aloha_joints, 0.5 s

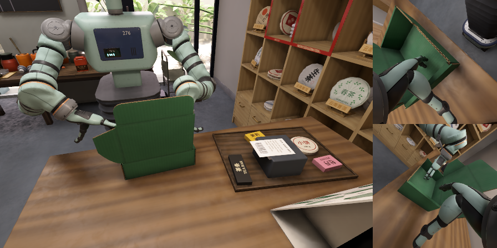R joints 45 25 -19 93 99 -103 -8, 501 -80 975, 8 7 -99, 15 99 8, 81, tips 13 -29 91, 17 107 95, 4 111 91. L joints 36 29 -23 99 84 -123 -6, 476 202 891, 12 48 -87, -16 87 46, 81, tips 13 31 89, 21 -118 84, 3 -108 90. Torso joints 293. Base. Camera 1007 64 1336, -81 20 -55, 24 97 0
[0.627, 0.508, -0.396, 1.725, 1.474, -2.151, -0.096, 1.00, 0.013, 0.031, 0.089, 0.021, -0.118, 0.084, 0.003, -0.108, 0.090, 0.783, 0.443, -0.339, 1.627, 1.731, -1.802, -0.138, 1.00, 0.013, -0.029, 0.091, 0.017, 0.107, 0.095, 0.004, 0.111, 0.091, 0.293, 0.000, 0.000, 0.000]

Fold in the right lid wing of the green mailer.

[0.636, 0.502, -0.418, 1.701, 1.457, -2.165, -0.091, 1.00, 0.013, 0.031, 0.089, 0.019, -0.109, 0.090, 0.004, -0.114, 0.091, 0.673, 0.511, -0.163, 1.567, 1.775, -1.708, -0.231, 1.00, 0.013, -0.031, 0.088, 0.018, 0.110, 0.090, 0.004, 0.111, 0.091, 0.293, 0.000, 0.000, 0.000]
